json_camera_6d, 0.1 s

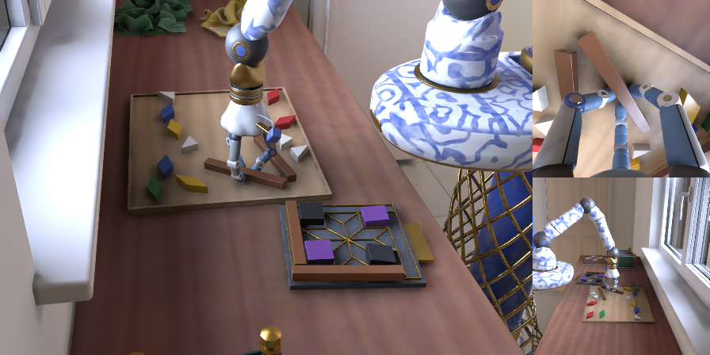R -40 -16 1212, -3 84 54, -100 2 -8, 21, tips 0 -17 145, 20 9 147, -14 7 144. Base. Camera 667, 3 -84 -54
{"arm": {"position": [-0.040, -0.016, 1.212], "rotation": [0.078, 0.537, -0.840, -0.997, 0.017, -0.081], "gripper": 0.021, "thumb": [0.000, -0.017, 0.145], "index": [0.020, 0.009, 0.147], "middle": [-0.014, 0.007, 0.144]}, "base": [0.000, 0.000, 0.000]}

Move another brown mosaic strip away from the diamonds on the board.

{"arm": {"position": [-0.040, -0.016, 1.212], "rotation": [0.078, 0.536, -0.841, -0.997, 0.019, -0.080], "gripper": 0.018, "thumb": [0.000, -0.017, 0.145], "index": [0.019, 0.009, 0.146], "middle": [-0.014, 0.008, 0.144]}, "base": [0.000, 0.000, 0.000]}
